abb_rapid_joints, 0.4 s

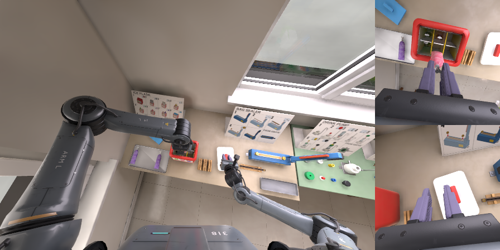R joints -7 47 -65 105 42 -45 -131, 323 -260 208, 63 -11 -77, -17 -99 0, 26. L joints 81 12 -112 107 -70 -20 -6, 357 28 355, 9 0 -100, -16 -99 -2, 15. Torso joints 686. Base. Head 0 69. Camera 216 0 1073, 36 0 -93, 0 -100 0
T_ROB_R: MoveAbsJ [-6.8,46.9,-64.9,105.1,41.8,-45.3,-130.7], vmax, fine, tool0;
T_ROB_R: g_MoveTo 25.9;
T_ROB_L: MoveAbsJ [80.9,12.1,-112.2,106.5,-69.7,-20.3,-5.6], vmax, fine, tool0;
T_ROB_L: g_MoveTo 15.4;
Set_torso [686.0];
Set_base [0.0,0.0,0.0];
Set_head [0.1,68.7];

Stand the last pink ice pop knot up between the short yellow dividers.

T_ROB_L: MoveAbsJ [75.2,11.3,-115.7,99.9,-63.4,-24.0,-11.8], vmax, fine, tool0;
T_ROB_L: g_MoveTo 12.8;
Set_base [0.1,-0.1,0.0];
